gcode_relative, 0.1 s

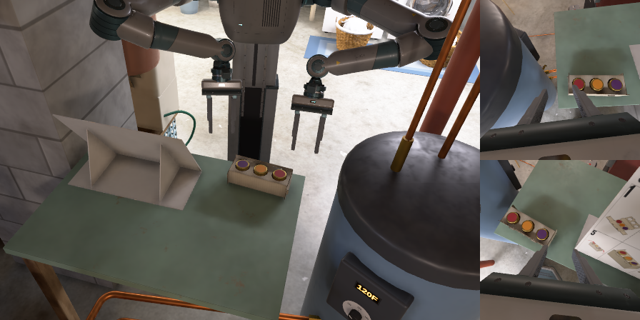R 474 -109 173, 38 3 -92, 8 -100 0, 64. L 545 167 169, 47 -7 -88, -14 -99 0, 64. Base. Camera 1497 -34 951, -75 -1 -67, -4 100 3

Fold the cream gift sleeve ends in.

M2
